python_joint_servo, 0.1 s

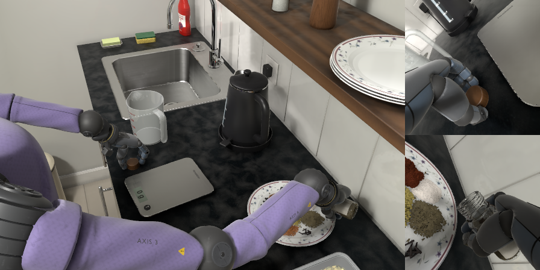R joints 44 44 -15 45 30 -45 -5, 575 -649 64, 2 -29 -96, 96 -26 10, 0, tips 17 29 103, 26 38 103, 7 38 103. L joints 72 0 -101 53 55 -39 42, 576 -49 17, -1 0 -100, -87 50 1, 39, tips 17 -12 106, 26 -67 107, 7 -67 107. Torso joints 467. Camera -152 -634 810, 72 34 -61, 42 -91 -1
right.servo_j([0.764, 0.769, -0.269, 0.793, 0.521, -0.788, -0.081])
right.gripper.move(0.000)
right.move_thumb(0.017, 0.029, 0.103)
right.move_index(0.026, 0.038, 0.103)
right.move_middle(0.007, 0.038, 0.103)
left.servo_j([1.265, -0.007, -1.766, 0.917, 0.959, -0.676, 0.736])
left.gripper.move(0.039)
left.move_thumb(0.017, -0.012, 0.106)
left.move_index(0.026, -0.067, 0.107)
left.move_middle(0.007, -0.067, 0.107)
torso.move(0.467)

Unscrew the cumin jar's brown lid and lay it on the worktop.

right.servo_j([0.748, 0.766, -0.314, 0.848, 0.368, -0.804, 0.008])
right.move_thumb(0.017, 0.042, 0.099)
right.move_index(0.026, 0.036, 0.103)
right.move_middle(0.007, 0.029, 0.097)
left.servo_j([1.281, 0.006, -1.759, 0.949, 0.958, -0.697, 0.744])
left.gripper.move(0.059)
left.move_thumb(0.017, -0.003, 0.106)
left.move_index(0.026, -0.077, 0.107)
left.move_middle(0.007, -0.077, 0.107)
